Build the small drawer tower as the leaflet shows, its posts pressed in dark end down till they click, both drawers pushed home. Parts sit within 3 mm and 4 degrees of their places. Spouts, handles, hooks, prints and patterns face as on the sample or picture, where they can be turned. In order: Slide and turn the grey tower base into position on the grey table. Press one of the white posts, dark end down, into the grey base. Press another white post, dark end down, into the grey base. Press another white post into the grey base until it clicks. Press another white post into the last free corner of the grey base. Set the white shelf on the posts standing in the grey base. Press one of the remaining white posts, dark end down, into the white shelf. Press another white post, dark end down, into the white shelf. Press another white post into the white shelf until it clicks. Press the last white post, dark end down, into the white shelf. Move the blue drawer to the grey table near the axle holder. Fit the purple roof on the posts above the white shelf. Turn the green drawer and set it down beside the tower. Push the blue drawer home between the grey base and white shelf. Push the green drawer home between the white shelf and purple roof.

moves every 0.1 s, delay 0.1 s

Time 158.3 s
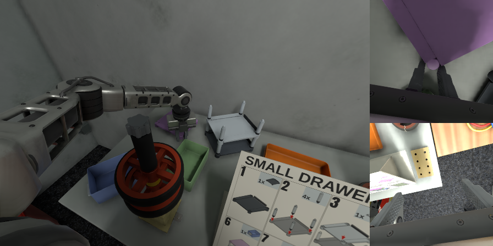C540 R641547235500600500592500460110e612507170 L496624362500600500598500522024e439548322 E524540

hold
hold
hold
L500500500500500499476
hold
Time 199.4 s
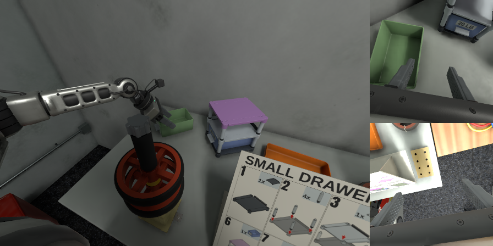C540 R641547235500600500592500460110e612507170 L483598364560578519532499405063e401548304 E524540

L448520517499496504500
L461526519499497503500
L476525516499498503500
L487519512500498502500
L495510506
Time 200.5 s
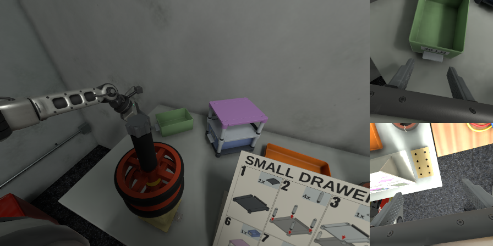C540 R641547235500600500592500460110e612507170 L461611374553582522538500407063e397549301 E524540

L511517503e510504509
L511516504e510507507
L509513504
L506511502
L505508502
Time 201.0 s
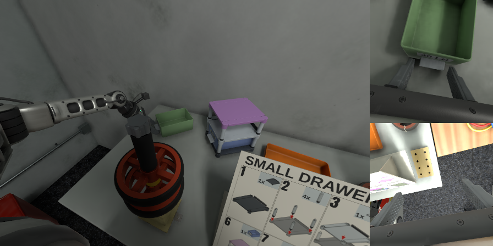C540 R641547235500600500592500460110e612507170 L466619376553582522537500407063e402553304 E524540

hold
hold
hold
L500500500500500500460
L500500500500500500460
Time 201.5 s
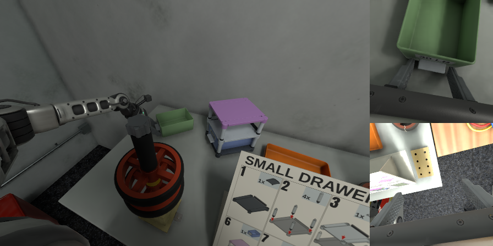C540 R641547235500600500592500460110e612507170 L467621376553582522537500407063e403554305 E524540

L500500500500500500460
L500500500500500500490
L500500500500500500490
L500500500500500500490
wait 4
L500495500
L500489500
L500486501
L500487500
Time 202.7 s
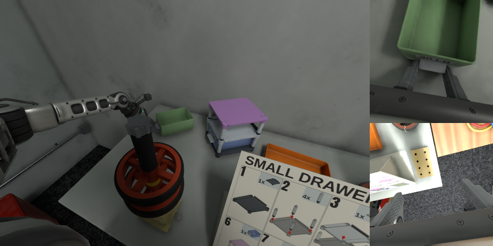C540 R641547235500600500592500460110e612507170 L467619376553582522538500407046e403553304 E524540

L500491500
hold
hold
hold
L503497494500501499500
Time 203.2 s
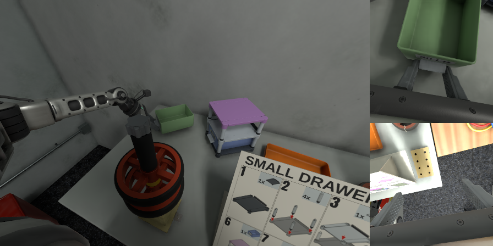C540 R641547235500600500592500460110e612507170 L467616376553582522537500407046e402552304 E524540

L506492486500502499500
L510484474500504500500
L515477464500505500500
L519473458500506499500
L522472457499507499500
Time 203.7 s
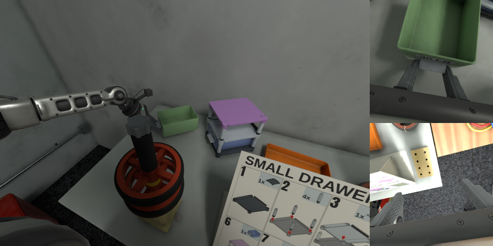C540 R641547235500600500592500460110e612507170 L472608364554582519532500405046e397548301 E524540

L524475462499507499500
L525480469500506500500
L520485478500504500500
L515490486500503499500
L508495494
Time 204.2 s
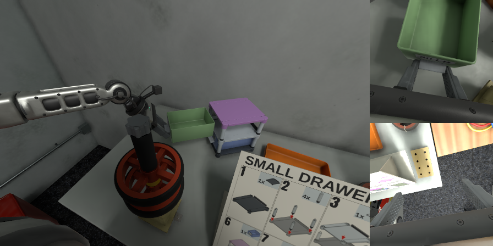C540 R641547235500600500592500460110e612507170 L484597347556582513522500403046e394545298 E524540

hold
hold
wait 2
L504500500
L508500500500501500500
L512500502
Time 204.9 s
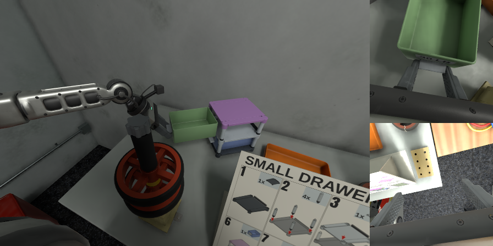C540 R641547235500600500592500460110e612507170 L486597346556582512521500402046e395545299 E524540

L516500504
L522500505500500500500
L528500505e521505518
L534500507
L537499508
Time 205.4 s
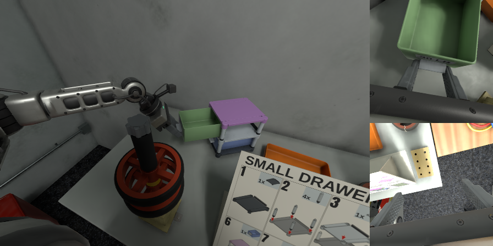C540 R641547235500600500592500460110e612507170 L496597348556582511520500402046e403548306 E524540

L538500507
L538500508
L538499508
L535499507
L527499506
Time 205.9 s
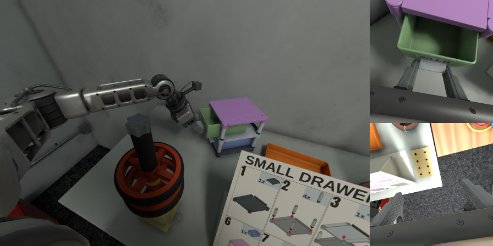C540 R641547235500600500592500460110e612507170 L514597352556582511520500402046e420551316 E524540

L519499504
L513500503
L510500502
hold
hold
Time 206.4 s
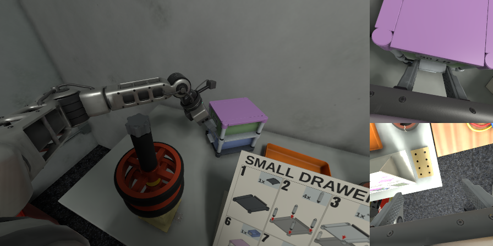C540 R641547235500600500592500460110e612507170 L526596355556582512520500402046e429552319 E524540

hold
L500500500
hold
L500501500
L500502500500499500500
L500503499
L500504499
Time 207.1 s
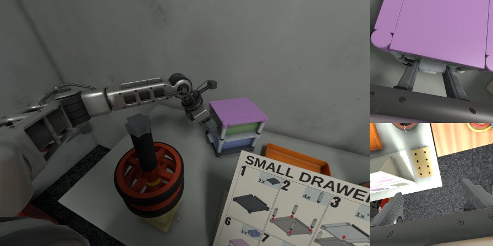C540 R641547235500600500592500460110e612507170 L527597355556582512521500402046e430553319 E524540

L500505501
L500505502
L500505502
L500506501
hold
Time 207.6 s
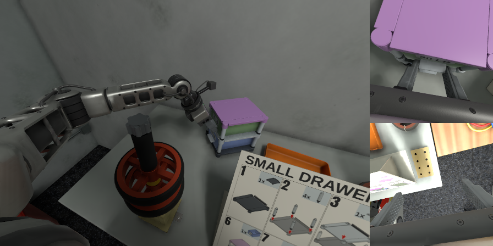C540 R641547235500600500592500460110e612507171 L527597355557581512521500402046e429553319 E524540

L500505500500499502517
L500504500
L500501500
L500498500500500501500
hold
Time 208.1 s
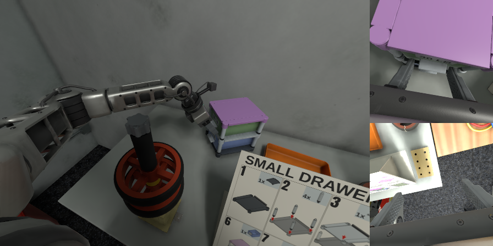C540 R641547235500600500592500460110e612507170 L526598355556582513522500402063e430553319 E524540

L500500500
hold
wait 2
L493498499
L485496497500500499500
L474495494501500493500
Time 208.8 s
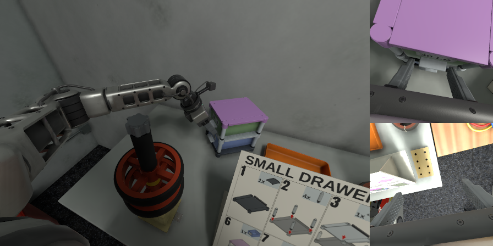C540 R641547235500600500592500460110e612507170 L524598355556582513521500402063e429553319 E524540

L465494492503500486500
L462495491504500479500
L465496492505501476500
L474497495504500480500
L483498498503500487500
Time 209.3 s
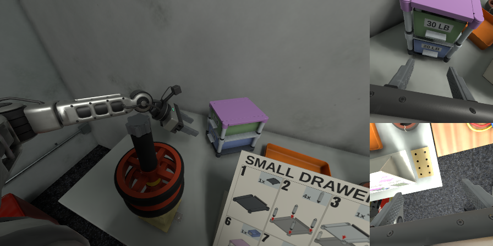C540 R641547235500600500592500460110e612507170 L507595351578560517521500402063e405554306 E524540

L493499499501500494500
hold
hold
hold
hold
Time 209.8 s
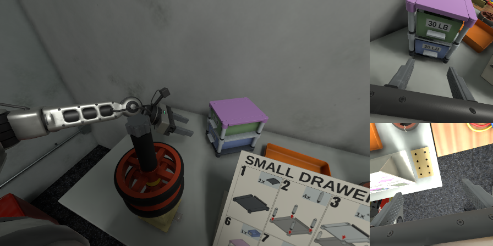C540 R641547235500600500592500460110e612507170 L504595350583553518521500402063e399554301 E524540

hold
hold
hold
hold
hold
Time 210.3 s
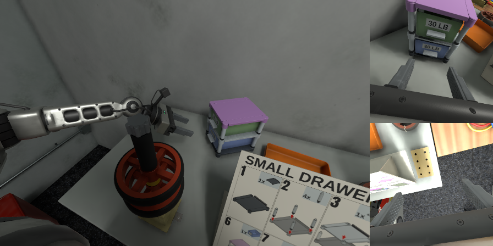C540 R641547235500600500592500460110e612507170 L504595350583553518521500402063e399554301 E524540

done
